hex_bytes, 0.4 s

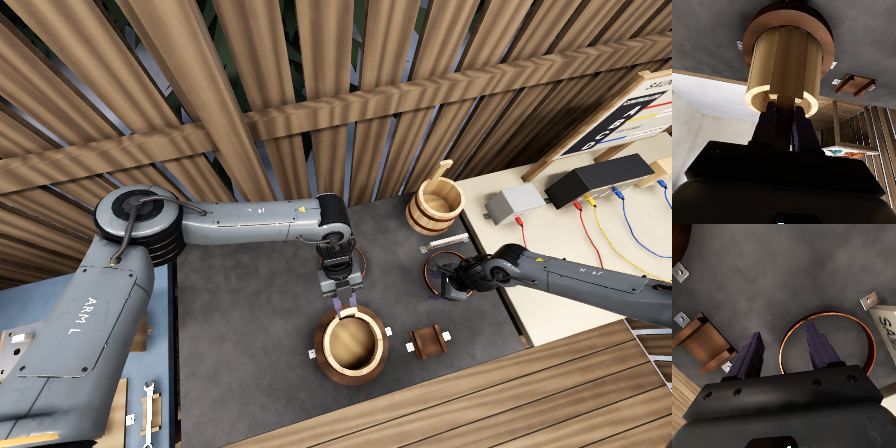R 311 842 158, -21 98 3, 18 0 98, 60. L 25 697 77, 15 80 -58, 97 0 26, 25. Base. Head 0 66. Camera 1707, 0 91 41, 100 0 0

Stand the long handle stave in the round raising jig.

8008008008008008005DE8587FB8A8800800800FFF800800800800800
